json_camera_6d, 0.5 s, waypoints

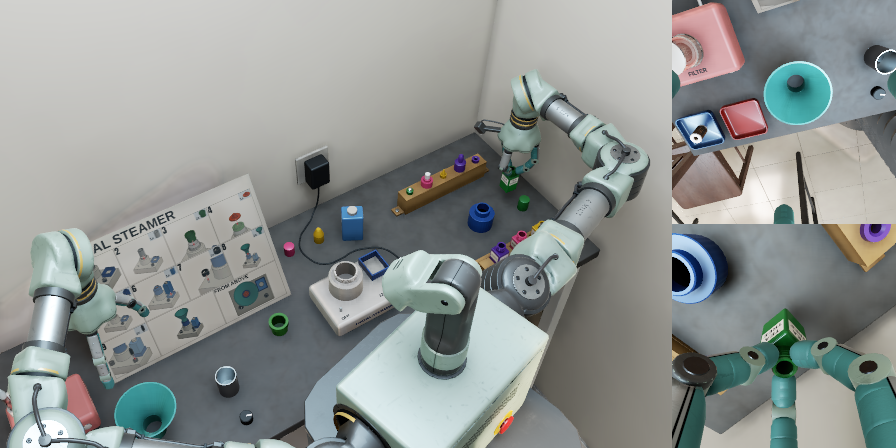R 416 -133 1739, 2 63 78, 68 -58 45, 12, tips 0 -13 146, 12 6 146, -13 8 146. L -399 200 1263, 2 64 77, 70 -56 45, 142, tips 0 82 147, 71 -41 147, -71 -41 147. Base. Camera 1378, -2 -64 -77
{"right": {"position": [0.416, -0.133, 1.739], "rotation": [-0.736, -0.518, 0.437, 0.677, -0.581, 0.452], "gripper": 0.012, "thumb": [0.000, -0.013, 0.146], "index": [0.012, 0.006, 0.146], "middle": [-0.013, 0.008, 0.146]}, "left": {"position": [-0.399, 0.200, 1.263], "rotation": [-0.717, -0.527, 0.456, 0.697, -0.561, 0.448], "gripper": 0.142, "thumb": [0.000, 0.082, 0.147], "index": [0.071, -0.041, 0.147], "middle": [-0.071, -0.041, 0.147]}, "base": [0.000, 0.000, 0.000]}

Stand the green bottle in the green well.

{"right": {"position": [0.344, -0.039, 1.593], "rotation": [-0.761, -0.493, 0.422, 0.649, -0.597, 0.471], "gripper": 0.000, "thumb": [0.000, -0.003, 0.140], "index": [-0.004, -0.002, 0.136], "middle": [0.002, -0.001, 0.136]}, "left": {"position": [-0.399, 0.200, 1.263], "rotation": [-0.717, -0.528, 0.455, 0.697, -0.561, 0.447], "gripper": 0.142, "thumb": [0.000, 0.082, 0.147], "index": [0.071, -0.041, 0.147], "middle": [-0.071, -0.041, 0.147]}, "base": [0.000, 0.000, 0.000]}
